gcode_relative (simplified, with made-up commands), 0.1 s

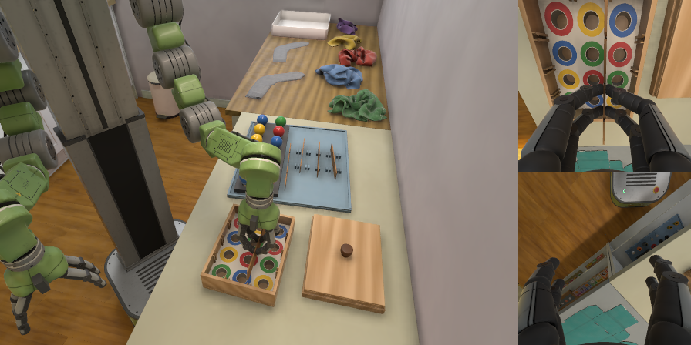R 459 -294 148, 0 0 -100, 0 100 0, 126, tips 18 -74 147, 18 74 147, -18 74 147, -18 -74 147. L 598 115 114, 4 -6 -100, 83 56 0, 0, tips 18 5 145, 18 -6 146, -18 -6 146, -18 6 146. Base. Camera 958 -186 784, -56 48 -67, 64 77 0

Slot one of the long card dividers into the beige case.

T2 G91 G1 X0.8 Y0.9 Z-3.0
